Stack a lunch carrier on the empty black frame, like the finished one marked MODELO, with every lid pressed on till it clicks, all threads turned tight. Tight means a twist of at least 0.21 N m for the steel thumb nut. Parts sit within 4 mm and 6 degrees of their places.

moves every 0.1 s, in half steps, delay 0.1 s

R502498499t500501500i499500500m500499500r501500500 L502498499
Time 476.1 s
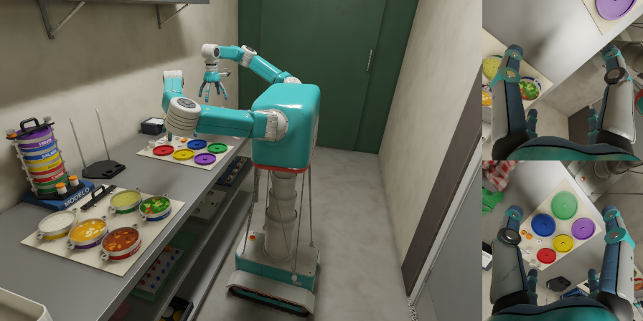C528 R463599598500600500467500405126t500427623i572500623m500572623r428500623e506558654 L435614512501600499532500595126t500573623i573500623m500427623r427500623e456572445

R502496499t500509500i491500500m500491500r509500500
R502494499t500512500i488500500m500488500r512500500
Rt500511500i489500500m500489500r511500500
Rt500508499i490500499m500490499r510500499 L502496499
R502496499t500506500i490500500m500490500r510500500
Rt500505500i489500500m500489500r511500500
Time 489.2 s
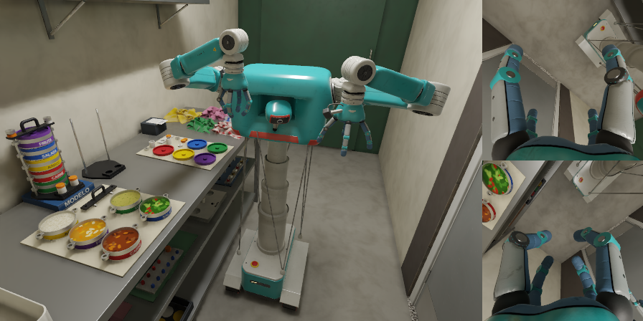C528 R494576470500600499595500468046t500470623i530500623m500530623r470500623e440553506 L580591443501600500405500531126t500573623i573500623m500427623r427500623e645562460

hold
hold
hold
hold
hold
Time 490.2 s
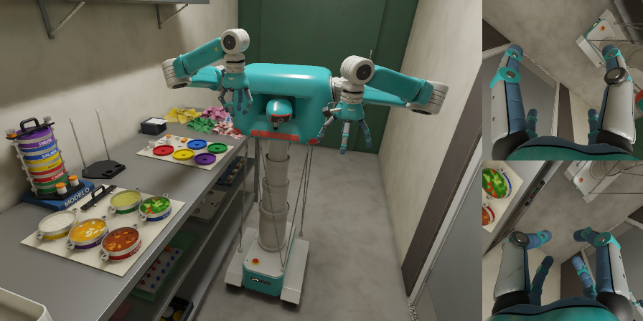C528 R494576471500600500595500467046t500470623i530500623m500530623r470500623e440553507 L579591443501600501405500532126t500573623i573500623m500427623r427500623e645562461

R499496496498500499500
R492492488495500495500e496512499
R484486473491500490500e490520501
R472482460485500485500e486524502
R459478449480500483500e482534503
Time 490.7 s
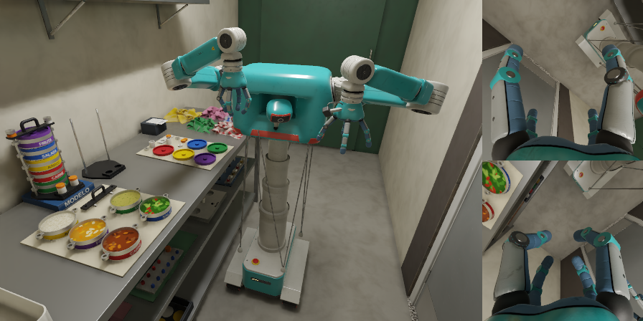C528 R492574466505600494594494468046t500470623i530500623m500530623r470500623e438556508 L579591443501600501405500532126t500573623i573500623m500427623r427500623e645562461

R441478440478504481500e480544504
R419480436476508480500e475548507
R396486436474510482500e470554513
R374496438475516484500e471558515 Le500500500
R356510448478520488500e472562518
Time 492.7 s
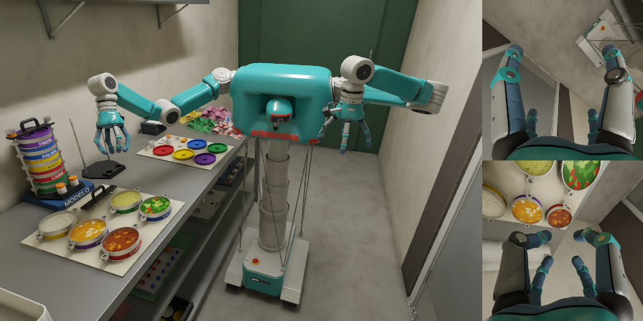C528 R394604453514591460568462437046t500470623i530500623m500530623r470500623e421595523 L579591443501600501405500532126t500573623i573500623m500427623r427500623e645562461

hold
R501494502
hold
hold
hold
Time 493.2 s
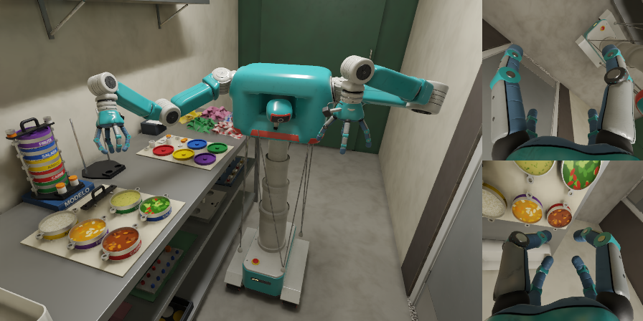C528 R394603453514591460568462437046t500470623i530500623m500530623r470500623e421595523 L579591443501600501405500532126t500573623i573500623m500427623r427500623e645562461

R502496501
R502490499496500501500
R501480496492498502500e505500495
R498468492487496504500e511498488
R497454490481496507500e516498483
R497444488476496509500e519498480
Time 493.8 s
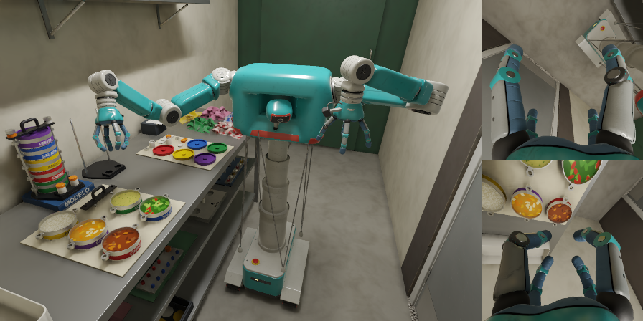C528 R393597451512587452570458443046t500470623i530500623m500530623r470500623e423595521 L579591443501600501405500532126t500573623i573500623m500427623r427500623e645562461

R493438491472496510500e521496477
R486434496470498511500e528496475
R480438504469502509500e530494473
R470444513470504511500e532494472
R459456524472510512500e532496474
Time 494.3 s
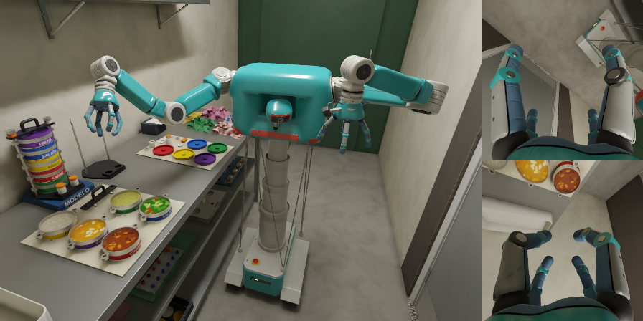C528 R389582450506573432575451454046t500470623i530500623m500530623r470500623e430593514 L579591443501600501405500532126t500573623i573500623m500427623r427500623e645562461

R445474539477516515500e533498476
R432498559486522516500e531498479
R423526578496526516500e530500481
R423550595506530513500e527500484
R433574607517530510500e523504487
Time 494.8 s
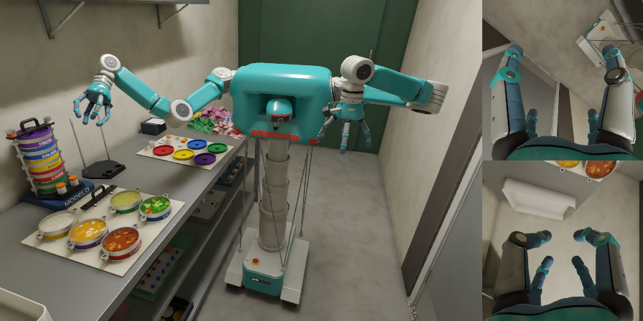C528 R369584467480563425571456445046t500470623i530500623m500530623r470500623e438593509 L579591443501600501405500532126t500573623i573500623m500427623r427500623e645562461

R449586612524528505500e522506490
R469594611529522500500e520504490
R488594603530516496500e518500491
R504590593529512492500e517504493
R512576580524510491500e513506496
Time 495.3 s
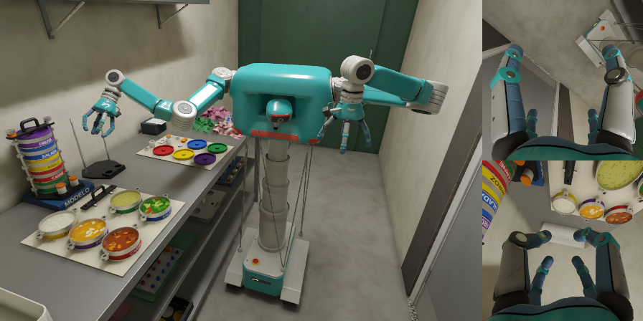C528 R362610496469579447559472424046t500470623i530500623m500530623r470500623e444594506 L579591443501600501405500532126t500573623i573500623m500427623r427500623e645562461

R516562564522506490500e510506497
R516546548516504491500e509500495
R513528530511502495500e507498496
R508510514505500496500
hold
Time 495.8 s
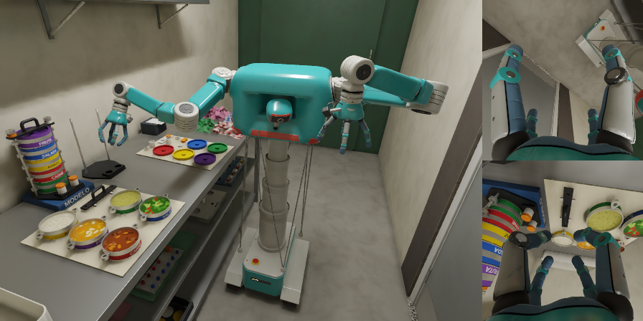C528 R366621508473587459555478419046t500470623i530500623m500530623r470500623e446594505 L579591443501600501405500532126t500573623i573500623m500427623r427500623e645562461

hold
hold
hold
R499498502
R496502522502506499500
R487510564505518496500e482504509
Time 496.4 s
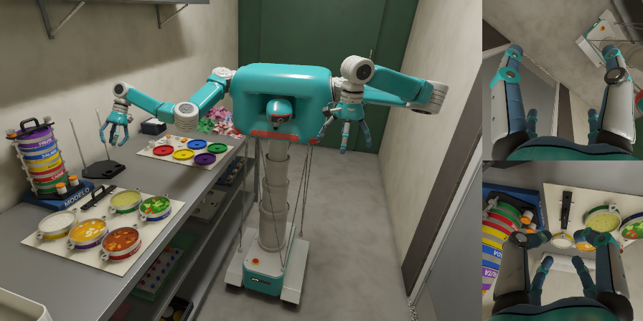C528 R365622509473588460553479418046t500470623i530500623m500530623r470500623e445594506 L579591443501600501405500532126t500573623i573500623m500427623r427500623e645562461

R481522622508532491500e460506522
R484530677511546488500e443510535
R501534722514560484500e430512547
R532534749517570479500e421512560
R569530755516578475500e418510571
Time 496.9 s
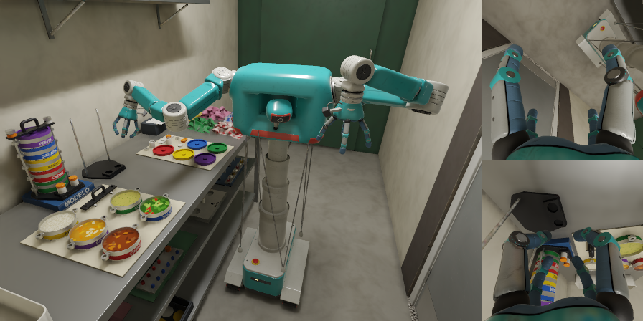C528 R366630560472595483507485401046t500470623i530500623m500530623r470500623e429597517 L579592443501600501405500532126t500573623i573500623m500427623r427500623e645562461

R605524745513582473500e421506581
R634514713509582473500e427502585
R651506671503576474500e435498587
R650502626499570475500e446492582
R634498584496560480500e460492570
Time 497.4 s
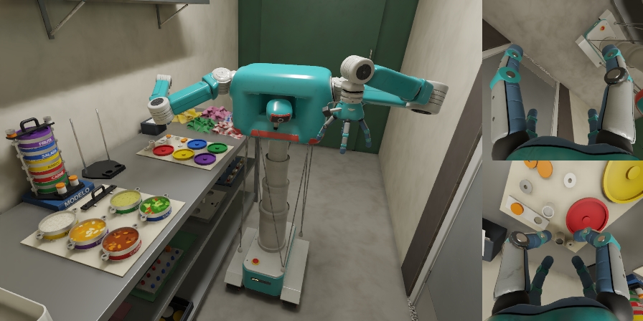C528 R402635611491600502437496423046t500470623i530500623m500530623r470500623e410596540 L579591443501600501405500532126t500573623i573500623m500427623r427500623e645562461

R606496551496546485500e472496554
R574496527497532488500e482494538
R539498512498518494500
R514498504
hold
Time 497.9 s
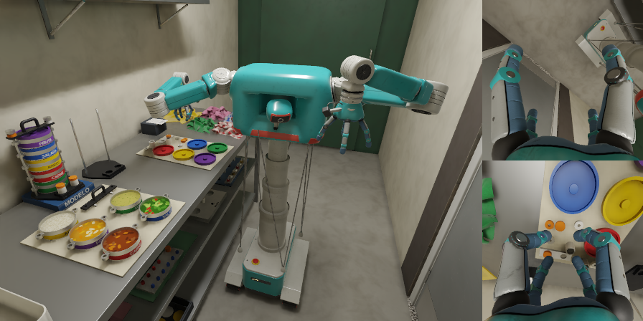C528 R420634618499600500419500442046t500470623i530500623m500530623r470500623e405595549 L579591443501600501405500532126t500573623i573500623m500427623r427500623e645562461

hold
hold
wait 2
R498500501
hold
hold
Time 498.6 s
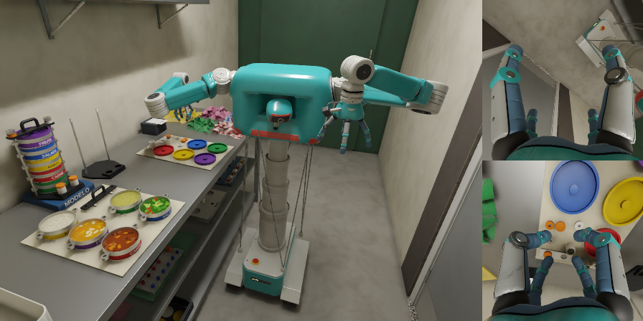C528 R419635618500600500419500442046t500470623i530500623m500530623r470500623e405595548 L579591443501600501405500532126t500573623i573500623m500427623r427500623e645562461

R497514503e498490494
R493532504e497478497
R487550506500502500500e499490498
R484564509e504516499
R484570509502502499500e511538501
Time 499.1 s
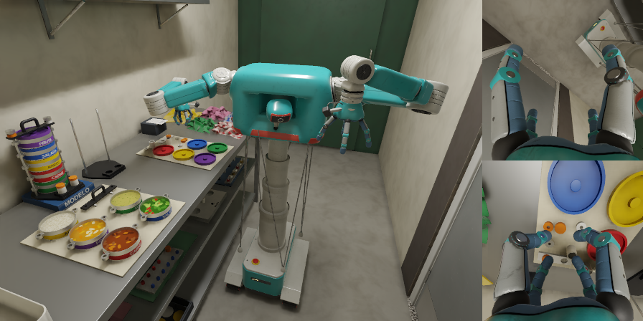C528 R416647620500600500418500442046t500470623i530500623m500530623r470500623e405594548 L579591443501600501405500532126t500573623i573500623m500427623r427500623e645562461

R486566508e513542501
R490548507500502500500e509530504
R493530504
R497514503
R499504502
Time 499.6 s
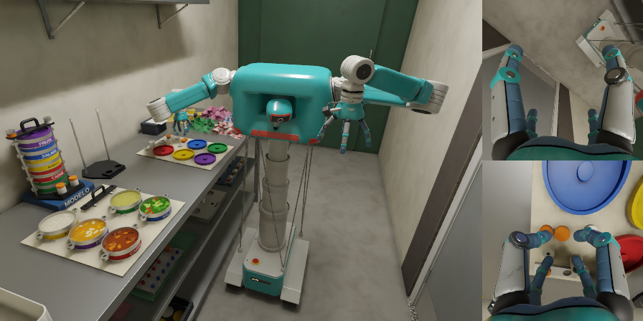C528 R414657621500600500418500443046t500470623i530500623m500530623r470500623e407601548 L579591443501600501405500532126t500573623i573500623m500427623r427500623e645562461

hold
hold
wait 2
R500512500
R500526500
R501538502
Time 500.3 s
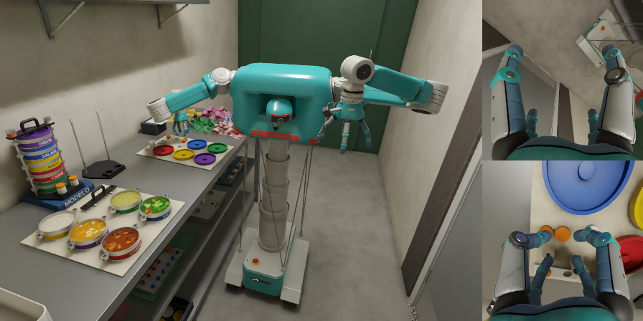C528 R414659621500600500418500443046t500470623i530500623m500530623r470500623e408602549 L579591443501600501405500532126t500573623i573500623m500427623r427500623e645562461

R501544502
R498536501e510524499
R498526501e514528498
R500514500e510520499
hold
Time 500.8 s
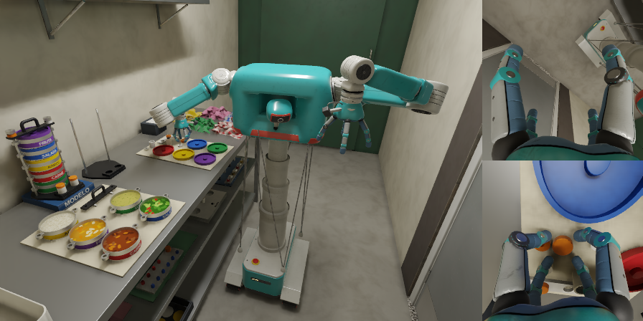C528 R414669621500600501418500443046t500470623i530500623m500530623r470500623e411608549 L579591443501600501405500532126t500573623i573500623m500427623r427500623e645562461

hold
Rt500504500i496500500m500496500r504500500
Rt500512500i488500500m500488500r512500500
Ri488500500m500488500r512500500
Rt500512500i487500500m500487500r513500500
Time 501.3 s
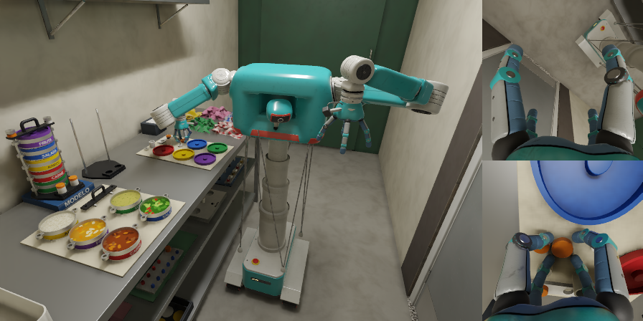C528 R414669621500600500418500443028t500480623i521500624m500521624r479500624e411608549 L579591443501600501405500532126t500573623i573500623m500427623r427500623e645562461

Rt500504498i493500497m500493497r507500497
Rt500516491i476500486m500476486r523500486
Rt500527481i463500470m500462469r537500470
R501498502t500531476i458500462m500458462r541500462
Rt500530477i459500463m500459463r540500464
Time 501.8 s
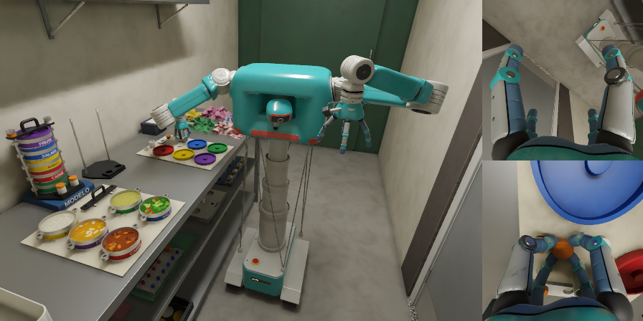C528 R414669621500600500418500443023t500482622i519500622m500519622r482500622e411608549 L579591443501600501405500532126t500573623i573500623m500427623r427500623e645562461

Ri460500464m500459464r540500465
Rt500529478
hold
hold
R501482502
R500462500
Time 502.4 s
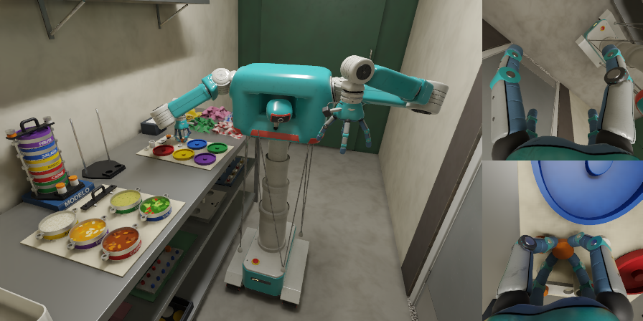C528 R414668621500600501418500443023t500482622i519500622m500519622r482500622e410608549 L579591443501600501405500532126t500573623i573500623m500427623r427500623e645562461

R502446499
R500440500
R489450499500502500500
R476466496500506500500
R456482492500510500500
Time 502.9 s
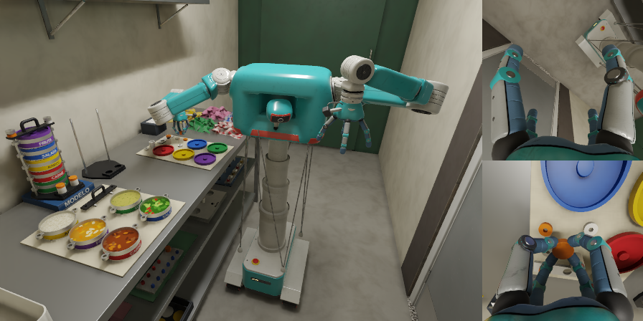C528 R411655621500600501417500445023t500482622i519500622m500519622r482500622e408602548 L579591443501600501405500532126t500573623i573500623m500427623r427500623e645562461

R438494488500512500500
R427500485500514500500
R427500485500514500500
R443500489500512500500
R463498494498508501500
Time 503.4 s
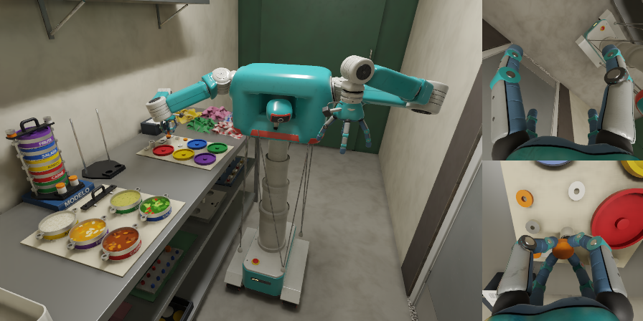C528 R393655617501600501410501456023t500482622i519500622m500519622r482500622e408598545 L579591443501600501405500532126t500573623i573500623m500427623r427500623e645562461

R482498497
hold
R501498502501500502500
R501498502
R502500501
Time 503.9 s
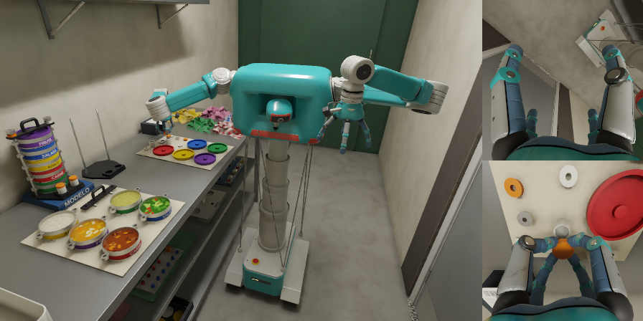C528 R391655617500600501410500457023t500482622i519500622m500519622r482500622e407598546 L579591443501600501405500532126t500573623i573500623m500427623r427500623e645562461

R508510500
R512520499
R512522499
R508518498
R504516499
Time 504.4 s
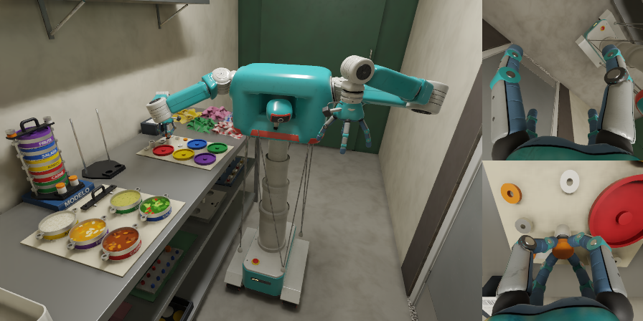C528 R394660616500600501410500457023t500482622i519500622m500519622r482500622e409600545 L579591443501600501405500532126t500573623i573500623m500427623r427500623e645562461

R501514502
R501516502
R501520502
R502524499
R500530500
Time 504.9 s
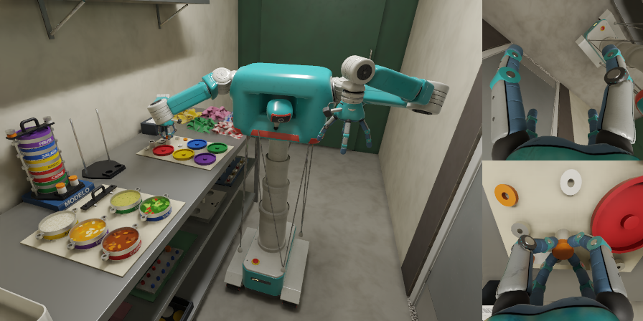C528 R394662616499600501410500457023t500482621i518500622m500519622r482500622e409602545 L580592443500600501405500532126t500573623i573500623m500427623r427500623e645562461

R500530500498500499500
R500526500
R500512500
R500498500
R500486500
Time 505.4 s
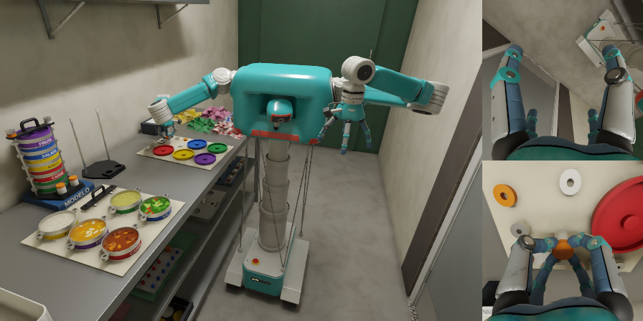C528 R394662616499600500410500457023t500482621i518500621m500519622r482500622e409602545 L579591443501600501405500532126t500573623i573500623m500427623r427500623e645562461

R502476499
R502478501
hold
hold
hold
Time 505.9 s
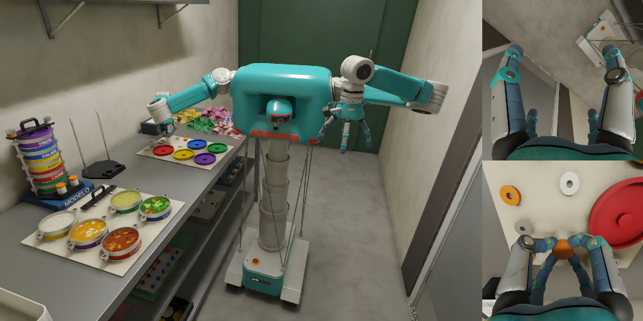C528 R394659616499600500410500457023t500482621i518500621m500519622r482500622e409600545 L579591443501600501405500532126t500573623i573500623m500427623r427500623e645562461

hold
R500478500e496484499
R500458500
R499440496
R495430491
R485440477
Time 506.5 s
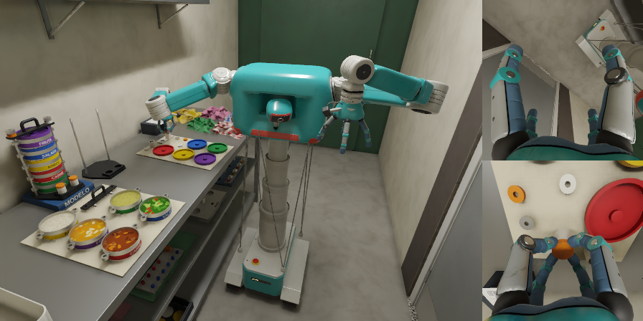C528 R393650615499600500410500457023t500482621i518500621m500519622r482500622e407594543 L579591443501600501405500532126t500573623i573500623m500427623r427500623e645561461

R474458462
R462476440
R453490422
R446496412
R440498407
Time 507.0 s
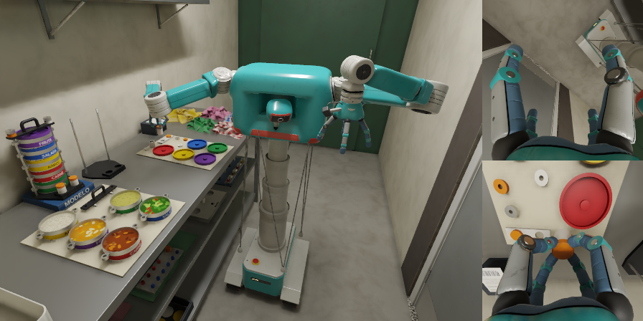C528 R384642600500600500410500457023t500482621i518500621m500519622r482500622e413589531 L579591443501600501405500532126t500573623i573500623m500427623r427500623e645561461

R440498407
R442498406501502502500
R442498406
R440498407
R441498409
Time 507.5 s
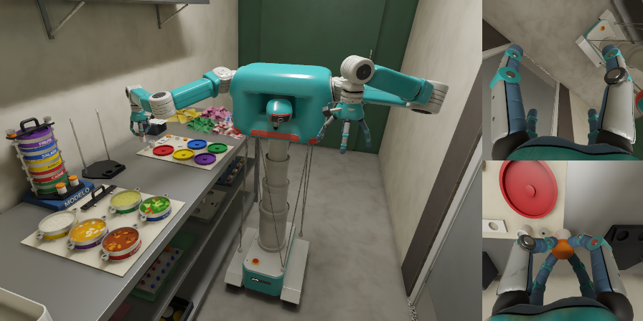C528 R367642574499600501409500458023t500482621i518500621m500519622r482500622e420587522 L579591443501600501405500532126t500573623i573500623m500427623r427500623e645561461

R442498406
R443498408
R443498408
R441498411e485490515
R444498412e476490524
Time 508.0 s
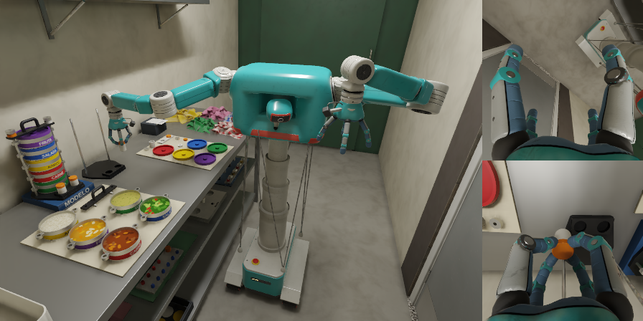C528 R351642549499600502409500458023t500482621i518500621m500519622r482500622e419585523 L579591443501600501405500532126t500573623i573500623m500427623r427500623e645561461

R451502423499502502500e475496528
R459512437e474502532
R473530458
R485544475
R492544488
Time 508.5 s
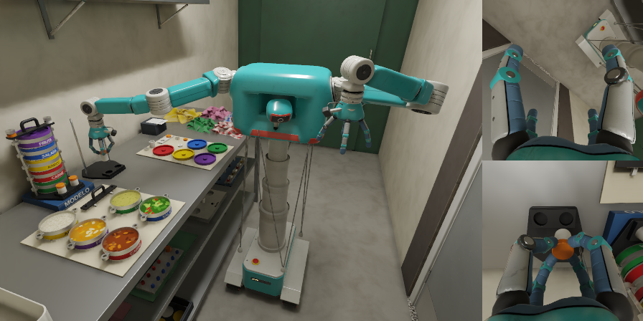C528 R339647532498600502409499458023t500482621i518500621m500519622r482500622e412587531 L579591443501600501405500532126t500573623i573500623m500427623r427500623e645562461

R497536497
R501518502
hold
hold
hold
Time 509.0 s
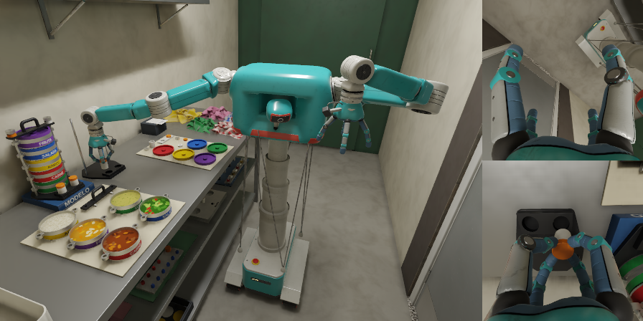C528 R339654531497600501409498458023t500482621i518500621m500519622r482500622e412590533 L579591443501600501405500532126t500573623i573500623m500427623r427500623e645562461

hold
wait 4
R511508501
R518518499
R518520497502500499500
R510516499
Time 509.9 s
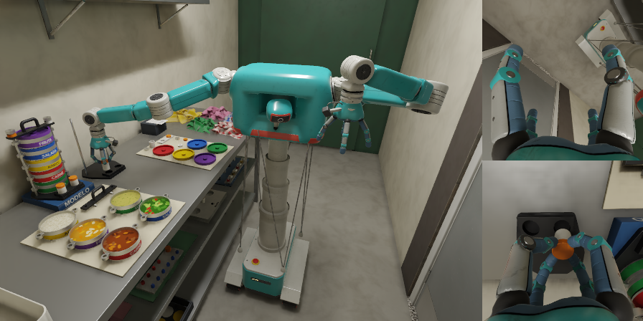C528 R341657530498600502409499458023t500482621i518500621m500519622r482500622e414592530 L579591443501600501405500532126t500573623i573500623m500427623r427500623e645562461

R504514501
R502514501
R502516501
R501514502
R501508502
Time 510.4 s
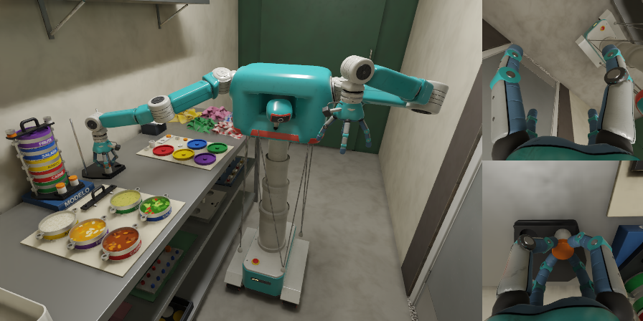C528 R342662530498600502409499458023t500482621i518500621m500519622r482500622e415595531 L579591443501600501405500532126t500573623i573500623m500427623r427500623e645562461

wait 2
Rt500523486i467500477m500466476r533500476
Rt500508496i487500494m500487494r513500494
Rt500499500i500500501m500501500r499500500
Rt500498500i502500500m500502500r498500500
Rt500497500i502500500m500502500r498500500
Rt500497500i503500500m500503500r497500500
Rt500493501i507500500m500507500r493500500
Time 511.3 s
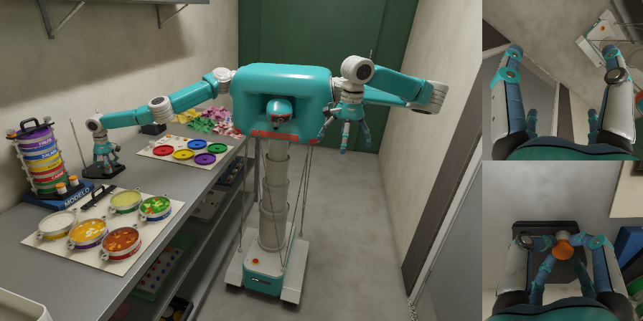C528 R342662530498600502409499458030t500478622i522500622m500522623r478500622e414595531 L579591443501600501405500532126t500573623i573500623m500427623r427500623e645562461

Ri507500500m500507500r493500500
Rt500495501m500505500
Ri503500501r497500501
R500494500t500498501i502500501m500502501r498500501
R501488502
R501480502t500498500
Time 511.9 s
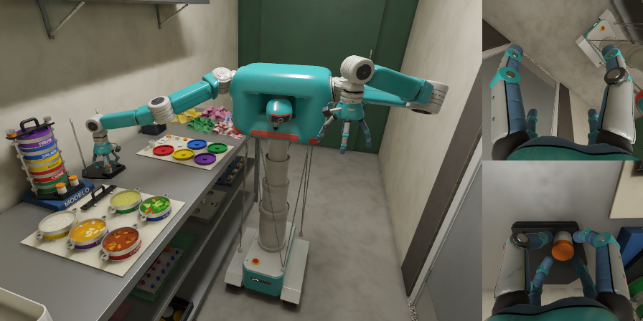C528 R342662530498600502409499458045t500471623i529500623m500529623r471500623e415595531 L579591443501600501405500532126t500573623i573500623m500427623r427500623e645562461

R501462502t500499500
R501442502e503468482
R502430501e504456478
R504430505e505460480
R507444519
